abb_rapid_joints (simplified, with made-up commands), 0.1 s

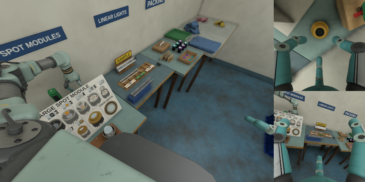R joints 16 29 31 132 -105 102 -130, 386 -218 486, 43 90 -8, 87 -44 -22, 142, tips 0 -82 147, 71 41 147, -71 41 147. L joints 55 74 -74 63 114 -83 -19, 404 643 151, 0 -1 -100, -86 51 0, 69, tips 0 43 147, 37 -21 147, -37 -21 146. Torso joints 486. Base. Head 25 50. Camera 95 34 757, 58 27 -77, 42 -91 0
T_ROB_R: MoveAbsJ [15.9,29.3,31.4,132.1,-105.2,102.1,-130.4], v10, fine, tool0;
T_ROB_R: g_MoveTo 142.1;
T_ROB_R: Set_thumb [0.0,-81.8,146.7];
T_ROB_R: Set_index [70.7,40.8,146.7];
T_ROB_R: Set_middle [-70.7,40.8,146.7];
T_ROB_L: MoveAbsJ [55.5,73.7,-74.3,62.8,114.0,-83.2,-19.1], v10, fine, tool0;
T_ROB_L: g_MoveTo 69.2;
T_ROB_L: Set_thumb [0.0,42.9,146.7];
T_ROB_L: Set_index [36.7,-21.3,146.7];
T_ROB_L: Set_middle [-36.7,-21.3,146.4];
Set_torso [485.7];
Set_base [0.0,0.0,0.0];
Set_head [25.1,50.0];

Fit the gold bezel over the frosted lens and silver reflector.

T_ROB_R: MoveAbsJ [15.9,29.3,31.4,132.1,-105.2,102.1,-130.5], v10, fine, tool0;
T_ROB_L: MoveAbsJ [50.6,68.5,-75.4,54.9,112.6,-74.9,-25.8], v400, fine, tool0;
T_ROB_L: g_MoveTo 69.6;
T_ROB_L: Set_thumb [0.0,42.6,146.7];
T_ROB_L: Set_index [37.1,-21.9,146.7];
T_ROB_L: Set_middle [-37.1,-21.9,146.4];
Set_base [-0.2,0.0,0.0];
